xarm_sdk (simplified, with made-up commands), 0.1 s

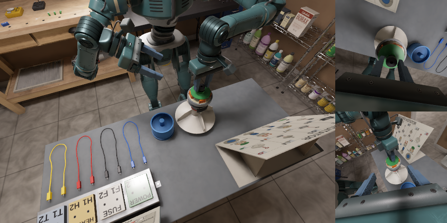R 407 -152 351, 27 78 -56, 94 -33 -1, 88. L 459 -3 246, 1 -1 -100, 8 -100 1, 38. Base. Camera 792 -253 676, -53 17 -83, 35 94 -3
right.set_servo_cartesian([407.3, -151.5, 350.7, -179.2, -56.0, 69.9])
right.set_gripper_position(677)
left.set_servo_cartesian([458.5, -2.7, 246.4, 179.6, -0.6, 4.8])
left.set_gripper_position(293)
base.move(0.0, 0.0, 0.0)

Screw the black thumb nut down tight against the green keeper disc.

right.set_servo_cartesian([407.3, -151.4, 350.7, -179.2, -56.0, 69.9])
left.set_servo_cartesian([458.6, -2.6, 245.9, 179.3, -0.1, 32.1])
